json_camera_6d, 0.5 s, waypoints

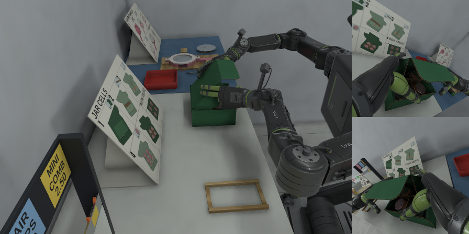R 182 -167 1127, -3 83 -56, -100 -3 1, 96, tips 11 -12 123, 26 137 104, 4 136 117, -10 41 66, -21 39 60. L 183 -101 1025, -2 -20 98, 100 2 2, 96, tips 11 12 123, 25 -137 104, 3 -133 118, -10 -40 66, -22 -39 60. Base. Camera 1453, -7 -83 -56
{"right": {"position": [0.182, -0.167, 1.127], "rotation": [0.004, -0.557, -0.830, -0.999, -0.029, 0.014], "gripper": 0.096, "thumb": [0.011, -0.012, 0.123], "index": [0.026, 0.137, 0.104], "middle": [0.004, 0.136, 0.117], "ring": [-0.010, 0.041, 0.066], "little": [-0.021, 0.039, 0.060]}, "left": {"position": [0.183, -0.101, 1.025], "rotation": [0.021, -0.979, -0.201, 1.000, 0.017, 0.020], "gripper": 0.096, "thumb": [0.011, 0.012, 0.123], "index": [0.025, -0.137, 0.104], "middle": [0.003, -0.133, 0.118], "ring": [-0.010, -0.040, 0.066], "little": [-0.022, -0.039, 0.060]}, "base": [0.000, 0.000, 0.000]}

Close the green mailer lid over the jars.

{"right": {"position": [0.185, -0.166, 1.130], "rotation": [0.018, -0.556, -0.831, -1.000, -0.028, -0.002], "gripper": 0.096, "thumb": [0.011, -0.012, 0.123], "index": [0.025, 0.137, 0.103], "middle": [0.004, 0.140, 0.113], "ring": [-0.010, 0.041, 0.066], "little": [-0.021, 0.039, 0.059]}, "left": {"position": [0.185, -0.097, 1.027], "rotation": [0.029, -0.979, -0.200, 1.000, 0.027, 0.012], "gripper": 0.096, "thumb": [0.010, 0.012, 0.123], "index": [0.025, -0.137, 0.104], "middle": [0.005, -0.143, 0.110], "ring": [-0.010, -0.040, 0.066], "little": [-0.021, -0.039, 0.060]}, "base": [0.000, 0.000, 0.000]}
